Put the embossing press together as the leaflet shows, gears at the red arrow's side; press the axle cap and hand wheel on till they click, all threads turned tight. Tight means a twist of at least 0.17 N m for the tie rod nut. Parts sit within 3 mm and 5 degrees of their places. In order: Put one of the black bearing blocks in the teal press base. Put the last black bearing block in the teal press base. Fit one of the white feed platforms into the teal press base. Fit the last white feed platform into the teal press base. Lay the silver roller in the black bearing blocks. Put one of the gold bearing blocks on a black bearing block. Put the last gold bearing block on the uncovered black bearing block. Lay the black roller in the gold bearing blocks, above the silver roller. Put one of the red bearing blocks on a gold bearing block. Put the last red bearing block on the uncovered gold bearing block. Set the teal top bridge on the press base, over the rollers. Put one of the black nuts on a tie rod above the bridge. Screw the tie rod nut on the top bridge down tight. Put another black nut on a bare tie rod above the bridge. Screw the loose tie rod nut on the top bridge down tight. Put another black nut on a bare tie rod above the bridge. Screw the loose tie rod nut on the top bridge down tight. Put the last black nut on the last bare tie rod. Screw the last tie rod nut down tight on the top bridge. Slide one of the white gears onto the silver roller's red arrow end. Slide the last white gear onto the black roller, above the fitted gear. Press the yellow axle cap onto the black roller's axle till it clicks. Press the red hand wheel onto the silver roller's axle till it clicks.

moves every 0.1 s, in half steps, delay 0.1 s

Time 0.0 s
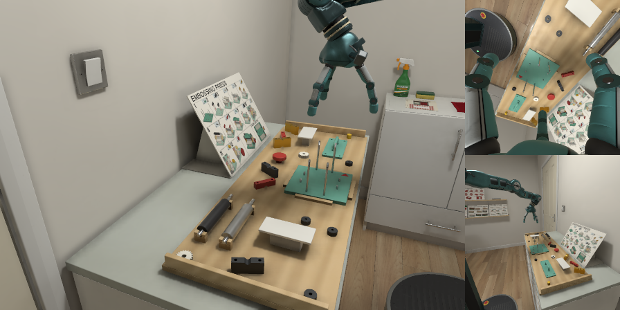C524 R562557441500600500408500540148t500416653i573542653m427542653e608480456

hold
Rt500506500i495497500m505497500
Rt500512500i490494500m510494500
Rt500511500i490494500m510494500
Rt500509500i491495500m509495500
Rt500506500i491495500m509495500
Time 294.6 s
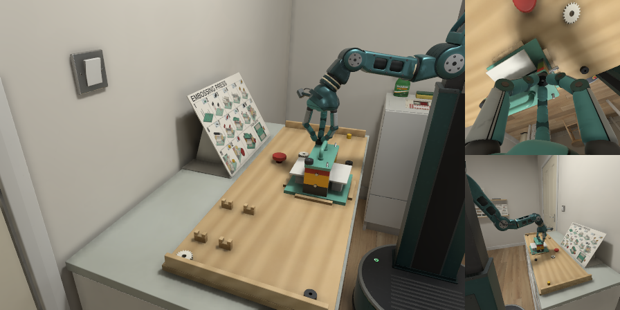C524 R568597490500600500599500517014t500485653i514508653m487508652e651541489

R500498502500396502500t500499500m499500500
R500500502500394502500
R498500500498430500500
R498498500498474500500
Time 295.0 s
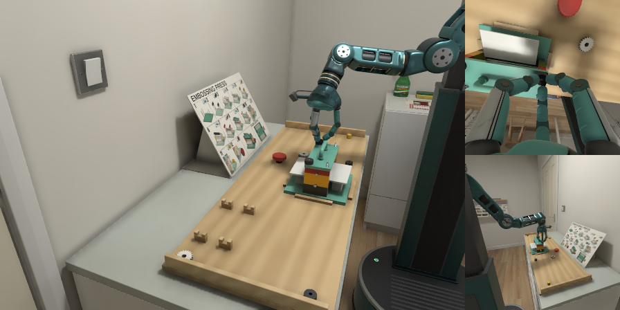C524 R568597490500600501556500583014t500484653i513508652m487508652e642535494

R500500500
hold
hold
R500500500500488500500
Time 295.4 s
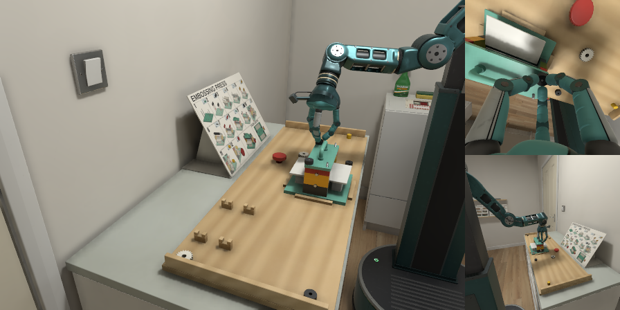C524 R568597490500600500552500586015t500484653i513508652m487508652e642535495

R500500500500476500500
R500498500500474500500
R502500500500474500500
R502498500500474500500
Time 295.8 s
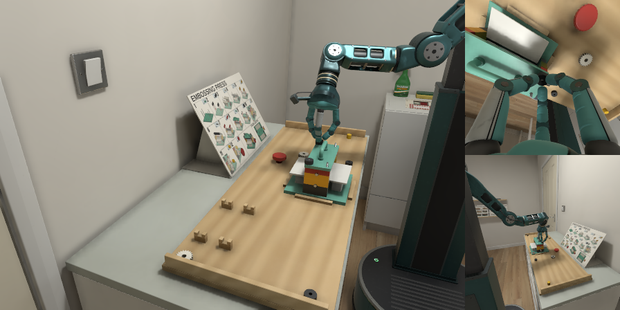C524 R568597490500600500537500593015t500484653i513508652m487508652e639533496

R502500500500468498500
R500500500500438498500
R498500500500416500500
R498508500498442500500
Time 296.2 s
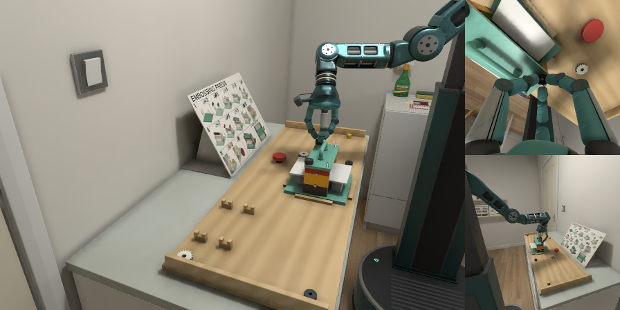C524 R568597490500600500500500600015t500484653i513508652m487508652e630524497

R500514500498486500500
R502510500500538500500
R504508500502578500500i501501501
R504508500500600500500
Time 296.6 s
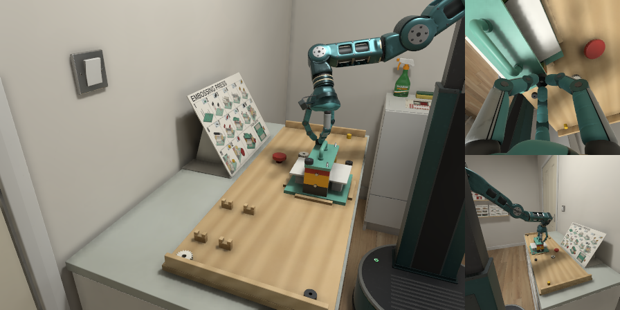C524 R568598490500600500495500600015t500484653i513507652m486508652e630524497

R502508498500608500500
R500508498500610500500
R502506500500610500500
R502506500500608500500t500501499
